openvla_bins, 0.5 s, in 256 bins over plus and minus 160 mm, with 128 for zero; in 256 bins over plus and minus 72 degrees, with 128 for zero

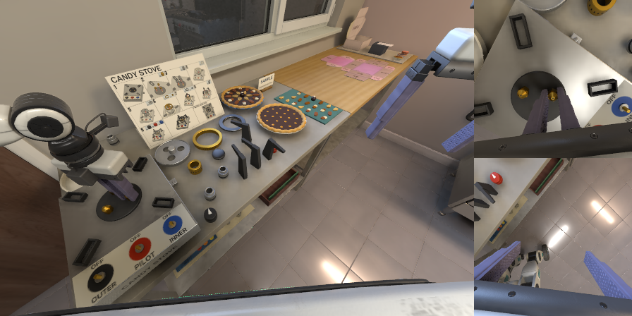R 349 -41 316, 0 65 76, 96 21 -18, 128. L -308 105 447, -1 66 75, 99 9 -7, 18. Base. Camera 494, 0 -65 -76

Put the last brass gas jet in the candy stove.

128 128 128 128 128 128 255 128 128 128 128 160 164 1 128 128 128
